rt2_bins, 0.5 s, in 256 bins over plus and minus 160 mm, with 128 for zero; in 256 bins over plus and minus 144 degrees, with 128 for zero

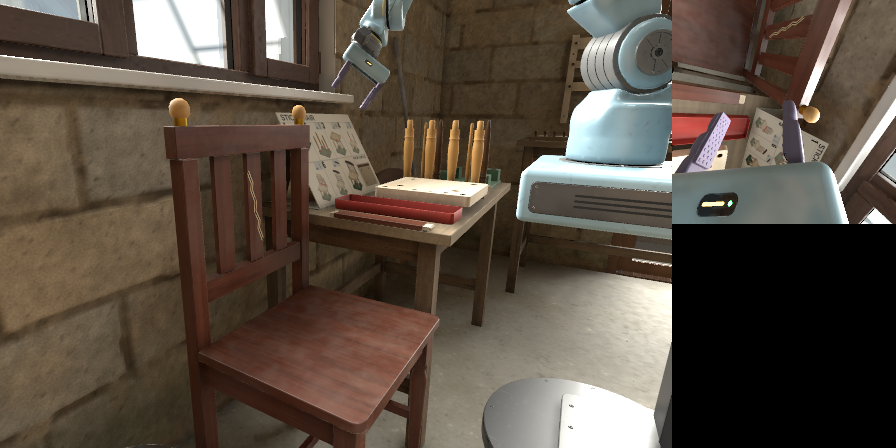R 586 66 963, 41 40 -82, 66 49 57, 66. Camera 115 872 892, 49 -83 -25, -86 -51 1

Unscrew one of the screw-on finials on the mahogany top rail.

0 200 101 128 129 135 94 21
